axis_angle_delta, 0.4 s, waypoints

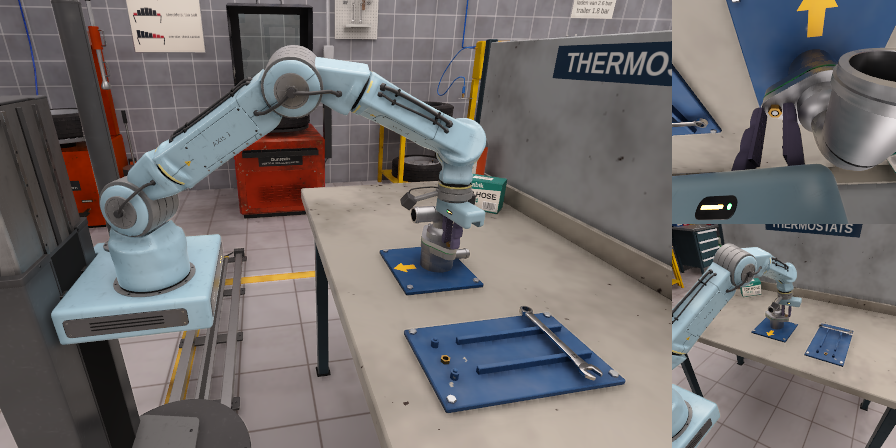R 678 -135 97, 0 1 -100, -13 99 1, 20. Base. Camera 312 -816 440, 17 90 -39, 98 -19 0

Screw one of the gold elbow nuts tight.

position: -0.7 -0.4 0.0; rotation: -0.01 -0.01 1.00 49.7
